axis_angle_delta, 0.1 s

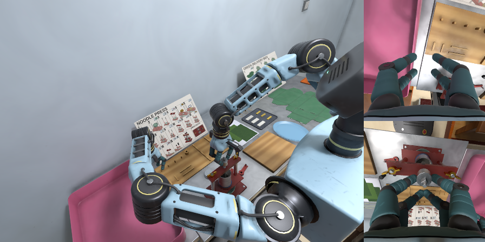R 357 105 250, 1 5 -100, -10 99 4, 23, tips 18 -20 130, 19 20 131, -19 3 131, -19 -7 131. L 564 330 175, 0 0 -100, 18 -98 0, 28, tips 18 22 131, 19 -22 131, -19 -23 131, -19 23 131. Base. Camera 11 429 832, 70 -37 -61, -57 -80 -17

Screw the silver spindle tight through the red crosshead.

right position: 0.0 0.0 -0.1; rotation: 0.45 0.24 0.86 0.1; gripper: 2.5; thumb: 0.0 -0.2 0.0; index: 0.0 0.2 0.0; middle: 0.0 0.2 0.0; ring: 0.0 -0.2 0.0
left position: 0.0 0.0 0.0; rotation: 0.38 -0.93 -0.01 0.1; gripper: 2.9; thumb: 0.0 0.0 0.0; index: 0.0 0.0 0.0; middle: 0.0 0.0 0.0; ring: 0.0 0.0 0.0
base: 0.0 0.0 0.0
